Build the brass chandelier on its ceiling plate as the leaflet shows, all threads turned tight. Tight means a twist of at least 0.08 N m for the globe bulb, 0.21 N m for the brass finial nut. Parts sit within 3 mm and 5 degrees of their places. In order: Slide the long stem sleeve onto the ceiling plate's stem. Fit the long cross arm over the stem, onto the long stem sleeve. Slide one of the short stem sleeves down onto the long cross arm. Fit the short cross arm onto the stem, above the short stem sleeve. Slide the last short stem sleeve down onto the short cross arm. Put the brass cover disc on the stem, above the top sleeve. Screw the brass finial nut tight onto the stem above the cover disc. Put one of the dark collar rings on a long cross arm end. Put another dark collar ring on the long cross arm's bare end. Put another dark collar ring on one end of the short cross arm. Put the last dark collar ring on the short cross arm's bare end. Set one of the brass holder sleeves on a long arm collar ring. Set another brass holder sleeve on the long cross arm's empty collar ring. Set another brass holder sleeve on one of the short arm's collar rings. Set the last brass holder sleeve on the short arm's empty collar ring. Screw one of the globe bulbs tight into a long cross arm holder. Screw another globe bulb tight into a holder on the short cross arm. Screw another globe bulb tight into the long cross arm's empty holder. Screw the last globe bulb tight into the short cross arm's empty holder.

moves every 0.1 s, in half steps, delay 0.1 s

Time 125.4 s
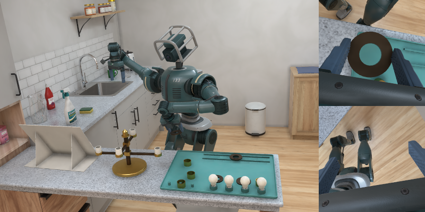C519 R421625763500600499430501571110e417596834 L501688696520586548597488481065e561637647

L371432507501424504500
L368436503499422506500
L365442500499422506500
L363448496499420506500e447460508
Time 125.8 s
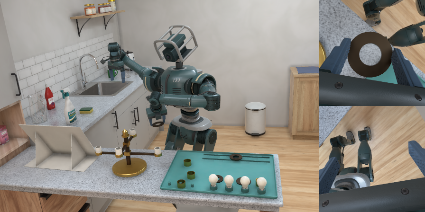C519 R421625763500600499430501571110e417595834 L474674697489586550593491536065e551632648

L360454491499420506500
L358464485497420505500
L357474480497422505500
L358488475495424504500
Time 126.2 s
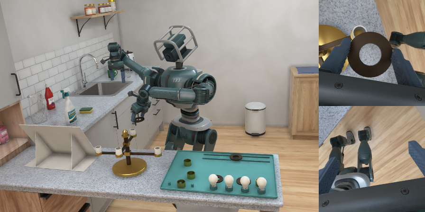C519 R421625763500600499430501571110e417596834 L444666695462586535559494580065e536623651

L358500469495426504500
L363518462495428504500
L369536457495432504500e402486557
L379558454494436502500
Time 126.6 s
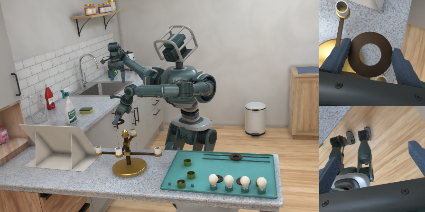C519 R421625763500600499430501571110e417596834 L416669688449585510512496599065e516618661

L393574451494442502500
L410590450494450502500
L428592453496458501500
L450576464496468501500
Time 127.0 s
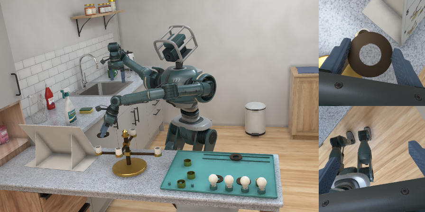C519 R420625763500600499430501571110e417595834 L396686678449585489476498597065e498626675

L467552475496480501500
L483530486497490503500
L492516491498496501500
hold
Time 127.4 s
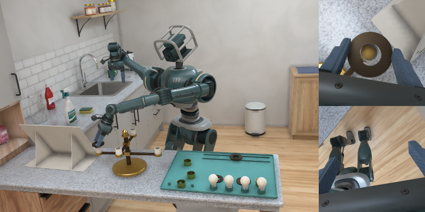C519 R421625763500600499430501571110e417595834 L392693675449585482466499594065e493632680

L500502500
hold
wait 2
L500502500
L498506501498500501500
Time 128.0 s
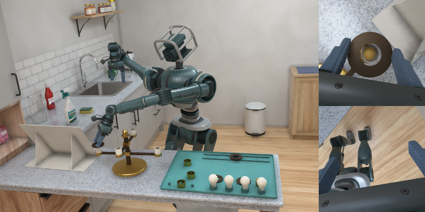C519 R421625763500600499430501571110e417595834 L392693675450585482466499594065e493632680

L498510501
L498512501498500501500
L498510501
L498510501498500501500
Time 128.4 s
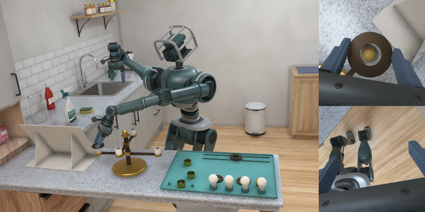C519 R421625763500600499430501571110e417595834 L391695675449584482466500594065e493633680

L500508500
L502508499
L502508499
L500510500
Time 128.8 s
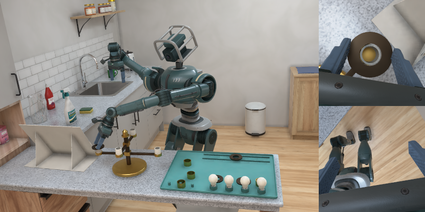C519 R421625763500600499430501571110e417595834 L391697675448584481466500594065e493634680

L500510500
L500510500
L500510500
L500510500
